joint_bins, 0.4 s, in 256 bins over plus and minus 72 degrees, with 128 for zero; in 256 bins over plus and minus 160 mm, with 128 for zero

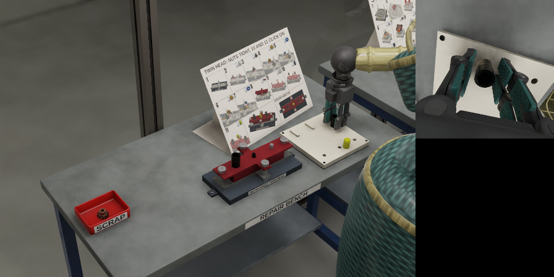R joints 122 78 54 118 -87 -84 -46, 595 -466 46, 0 0 -100, -99 11 0, 38. Torso joints 611. Base. Camera -318 967 1211, 59 -54 -60, -68 -73 0

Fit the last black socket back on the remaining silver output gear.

128 128 128 128 128 128 128 0 128 128 128 128
